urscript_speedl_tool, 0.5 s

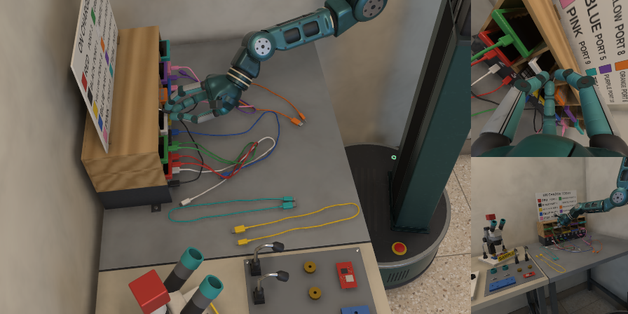R -194 874 840, -93 34 -9, -25 -47 85, 10, tips 0 -10 157, 16 10 155, -9 5 153. Base. Camera 1058, -5 78 62, 100 6 0

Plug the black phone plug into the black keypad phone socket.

speedl(in_tool([0.022, 0.013, -0.014, 0.00, 0.00, 0.00]), a=5)
rq_move(255)
set_thumb([0.000, 0.000, 0.000])
set_index([0.000, 0.000, 0.000])
set_middle([-0.001, 0.000, 0.002])
set_base([0.000, 0.000, 0.000])
